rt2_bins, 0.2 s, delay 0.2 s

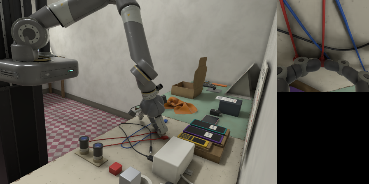R 573 168 771, 21 27 -94, -70 72 5, 5, tips 0 -16 159, 30 127 154, 0 12 160, -30 126 156. Camera 751 -535 1146, -36 89 -28, 92 39 7

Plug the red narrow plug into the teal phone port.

0 128 128 144 127 129 126 255 128 128 128 128 128 128 128 128 128 128 128 128
